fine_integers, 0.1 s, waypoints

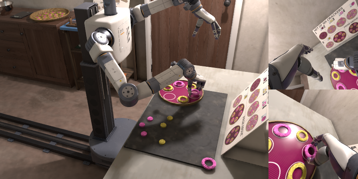R 576 -74 48, 0 0 -100, 50 87 0, 53, tips 15 13 124, 24 80 126, 6 80 125, -10 42 56, -22 41 51. L 599 -15 356, 0 0 -100, -100 0 0, 96, tips 15 12 123, 21 -106 124, 4 -106 125, -13 -107 122, -28 -104 102. Base. Camera 781 -1353 894, -35 76 -54, 92 38 -6
57561,-7412,4820,8062,30343,33,5271,1504,1267,12447,2369,8033,12554,633,8043,12517,-984,4230,5596,-2164,4138,5082,59925,-1532,35582,22228,-22197,4,9600,1500,1198,12309,2112,-10565,12424,402,-10618,12530,-1256,-10691,12154,-2816,-10436,10223,0,0,0

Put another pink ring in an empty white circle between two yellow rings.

57563,-7404,3296,8058,30344,42,3758,1586,2369,12360,2306,7506,12524,630,7388,12408,-995,4252,5567,-2091,4055,5157,59931,-1542,35578,22228,-22197,2,9600,1501,1195,12310,2112,-10563,12425,402,-10616,12531,-1256,-10692,12153,-2816,-10435,10223,-30,0,-1
